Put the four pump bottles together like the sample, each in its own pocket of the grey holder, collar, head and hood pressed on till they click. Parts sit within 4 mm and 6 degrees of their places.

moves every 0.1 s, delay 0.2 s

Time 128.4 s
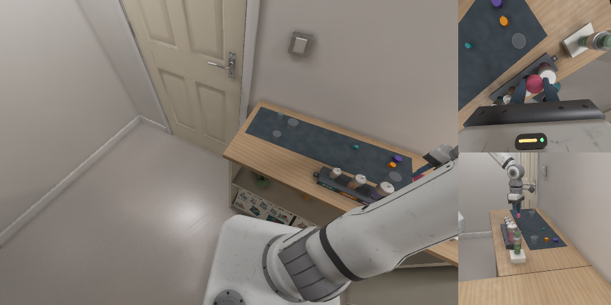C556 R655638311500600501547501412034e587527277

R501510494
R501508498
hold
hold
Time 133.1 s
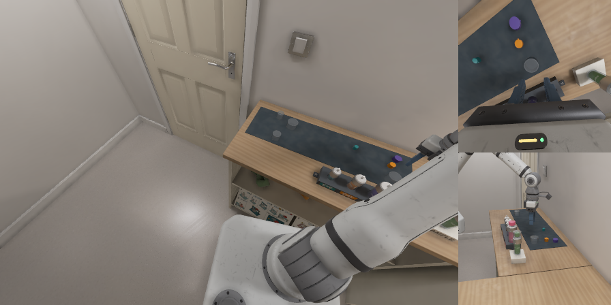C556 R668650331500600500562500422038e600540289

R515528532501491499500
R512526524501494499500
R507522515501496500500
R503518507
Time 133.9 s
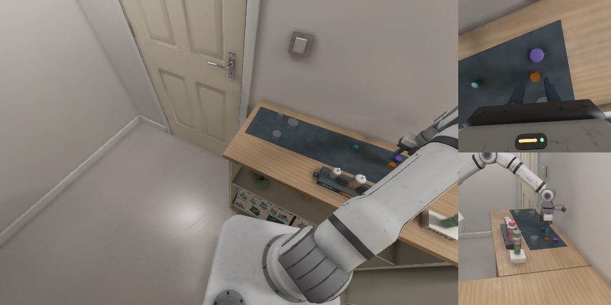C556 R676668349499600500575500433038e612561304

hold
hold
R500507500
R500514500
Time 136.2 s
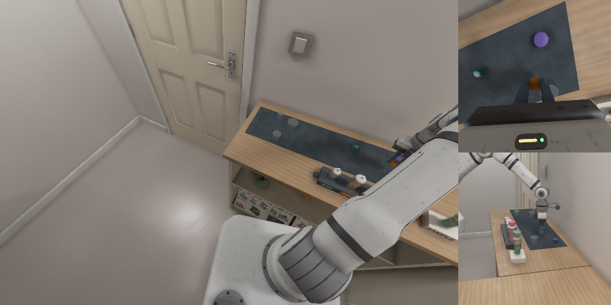C556 R667665345501600500573500432022e607554302

R460477480499503501500
R460477481499502501500
R459477481500502501500
R459476481500503500500
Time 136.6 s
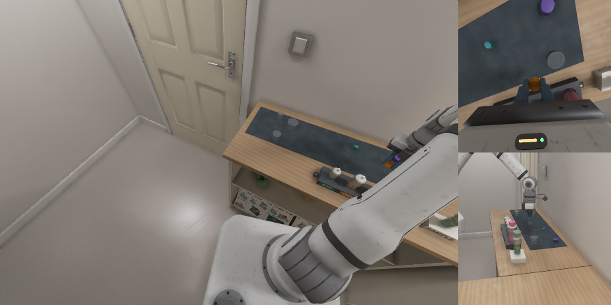C556 R650655337501600500570500429022e595539295

R459477481500503500500
R459480481500502501500
R463486483500502501500
R469493485499502501500
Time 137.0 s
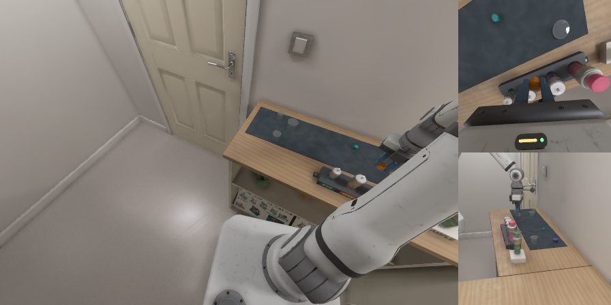C556 R633645329501600501568500426022e580527286

R479502490
R488509495500501500500
R495510498
R499508499
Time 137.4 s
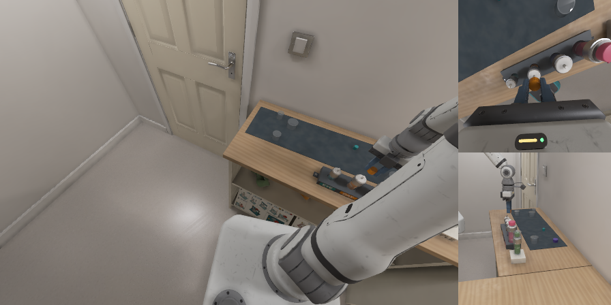C556 R622644324500600500566500425022e571521279

hold
hold
hold
R499506500
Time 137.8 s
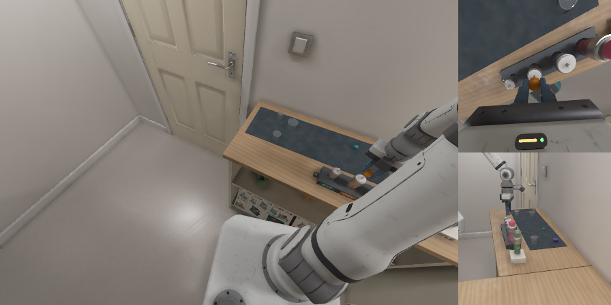C556 R621646323500600500566500425022e571522280

R499512500
R499512500
R500508499
R500506499
R500505500
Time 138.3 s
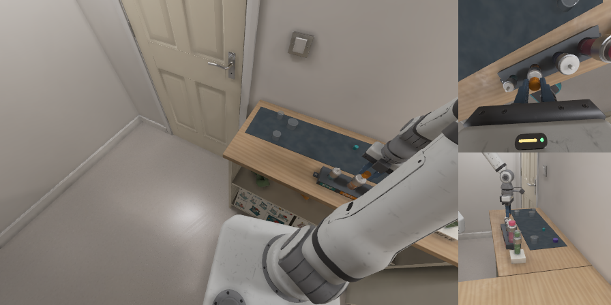C556 R620650323500600500566500425022e573523282

hold
hold
hold
R500507500
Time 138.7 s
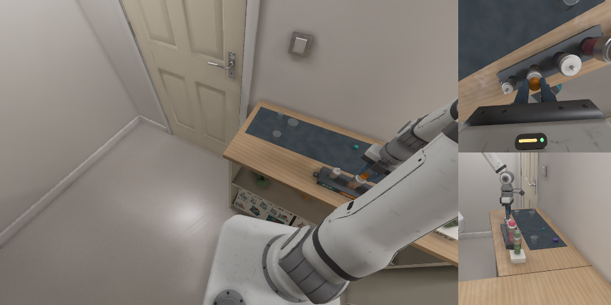C556 R621652323500600500566500425022e574523283

R500512500
R500512500
R500511500
hold
R499509500499500501500
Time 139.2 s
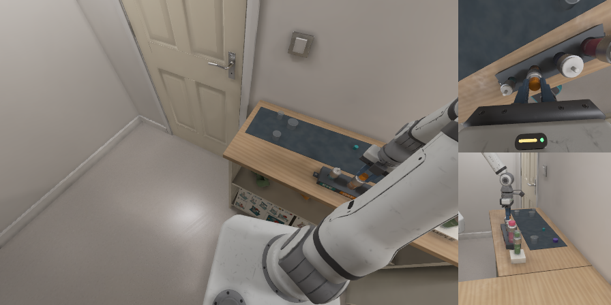C556 R621653323501600501566500425022e575524284

hold
hold
R500505500
R500501500
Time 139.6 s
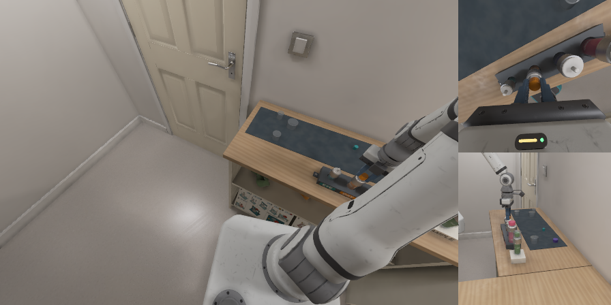C556 R621653324500600500566500425022e576524284

R500497500
R500494500
R500494500
hold
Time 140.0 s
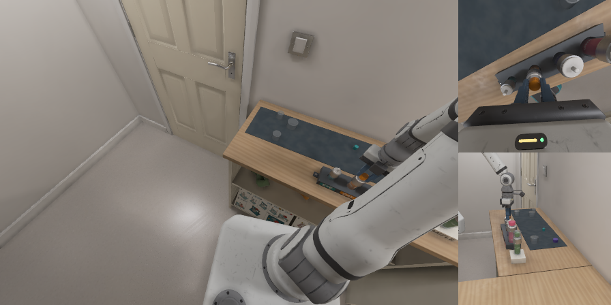C556 R620653323500600500566500425022e575524283

hold
hold
R499503500
R500506500500500500514
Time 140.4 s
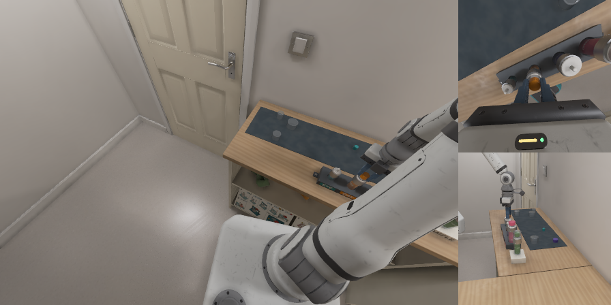C556 R621652323500600500566500425022e574524283

R500505500
hold
hold
hold
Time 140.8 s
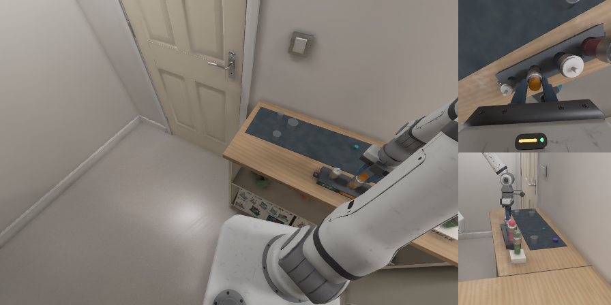C556 R620653323500600500566500425035e575524284

hold
R500492500
R501484502500500500496
R505481510500498500500
R511484521500497500500
